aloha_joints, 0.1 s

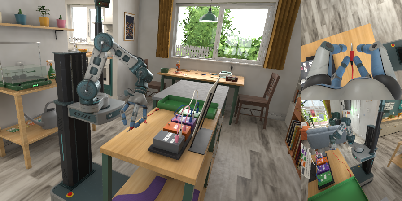R joints 64 -94 11 122 46 51 -125, 433 -174 101, 4 -50 -86, -49 74 -46, 33, tips 0 -32 157, 32 0 157, 0 19 157, -19 0 157. Torso joints 570. Base. Camera 899 -949 517, -41 86 -31, 89 45 6
[1.121, -1.648, 0.200, 2.129, 0.805, 0.885, -2.184, 0.20, 0.000, -0.032, 0.157, 0.032, 0.000, 0.157, 0.000, 0.019, 0.157, -0.019, 0.000, 0.157, 0.570, 0.000, 0.000, 0.000]

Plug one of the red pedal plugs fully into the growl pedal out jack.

[1.135, -1.617, 0.170, 2.058, 0.714, 0.913, -2.072, 0.11, 0.000, -0.032, 0.157, 0.033, 0.000, 0.157, 0.000, 0.006, 0.150, -0.006, 0.000, 0.150, 0.570, 0.000, 0.000, 0.000]
